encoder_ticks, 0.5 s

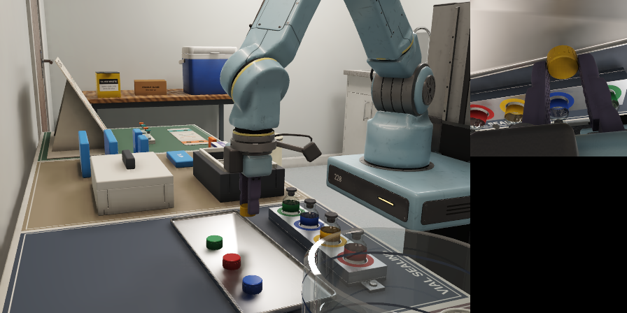R joints -28 41 -1 103 -11 42 16, 518 233 64, 0 -1 -100, 0 -100 1, 24. Torso joints 503. Camera 778 871 308, -33 -91 -23, -94 34 1
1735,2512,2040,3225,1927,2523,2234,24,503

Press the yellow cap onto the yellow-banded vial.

1595,2448,2046,3295,1923,2518,2384,0,504
